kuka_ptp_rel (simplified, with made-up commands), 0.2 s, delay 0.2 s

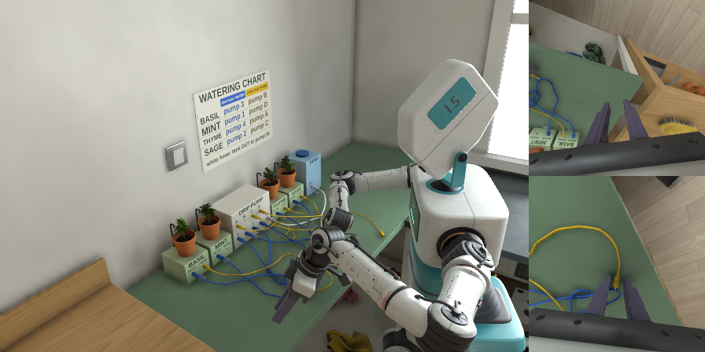R joints 79 7 -83 102 58 -89 70, 453 78 19, 37 16 -91, -39 92 0, 28. L joints 123 71 -107 117 86 -79 46, 497 330 155, 47 0 -88, 0 100 0, 29. Torso joints 269. Base. Camera 328 1155 955, 19 -88 -44, -98 -19 -6

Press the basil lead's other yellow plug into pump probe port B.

R: PTP_REL {A1 -0.01, A2 0.04, A3 -0.06, A4 0.05, A5 -0.15, A6 0.03, A7 0.06}
R: GRIP(0.1)
